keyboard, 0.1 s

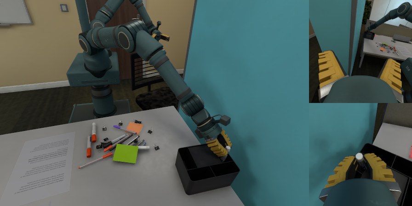R 270 444 351, 61 61 -51, -64 0 -77, 14. L 59 266 1196, 36 17 -92, -93 -2 -37, 87. Camera 570, 2 58 82, 100 -4 0

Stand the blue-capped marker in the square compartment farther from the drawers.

R> f2 x4
